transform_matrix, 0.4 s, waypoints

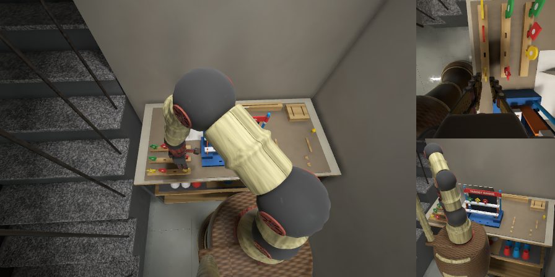R 397 265 131, 0 -1 -100, 100 -9 0, 20. Base. Camera 42 188 1035, 48 -7 -88, -14 -99 0
matrix: 0.094 0.996 -0.001 0.397 0.996 -0.094 -0.007 0.265 -0.007 0.000 -1.000 0.131; gripper: 0.020
base: 0.000 0.000 0.000

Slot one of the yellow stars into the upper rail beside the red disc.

matrix: 0.102 0.995 0.000 0.397 0.995 -0.102 -0.002 0.263 -0.002 0.000 -1.000 0.075
